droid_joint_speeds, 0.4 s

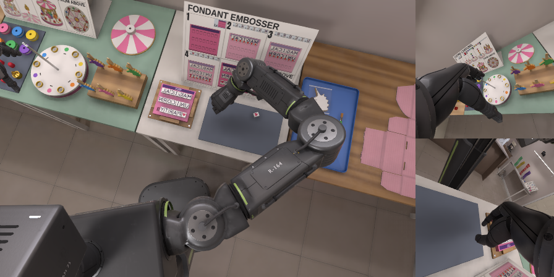R joints 91 71 -116 95 129 -69 -113, 407 -324 80, 8 6 -99, -48 88 1, 13, tips 12 22 104, 13 57 106, 6 37 61, -8 34 55, -18 33 50. L joints 132 54 -115 116 84 -70 62, 510 204 350, 0 0 -100, -100 0 0, 81, tips 13 10 103, 18 -89 104, 3 -90 105, -11 -90 102, -24 -88 86. Torso joints 780. Base. Camera 140 -239 909, 20 -2 -98, -17 -99 -1

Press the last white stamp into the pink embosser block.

[-0.17, 0.28, 0.05, -0.43, 0.11, -0.12, -0.09, 0.85, 0.000, 0.000, 0.000, 0.000, 0.000, 0.000, 0.000, -0.003, 0.002, 0.000, 0.000, 0.000, 0.000, 0.000, 0.000, 0.00, 0.00, 0.00, 0.00, 0.00, 0.00, 0.00, 0.00, 0.000, 0.000, 0.000, 0.000, 0.000, 0.000, 0.000, 0.000, 0.000, 0.000, 0.000, 0.000, 0.000, 0.000, 0.000, 0.000, 0.000, 0.000, 0.000]
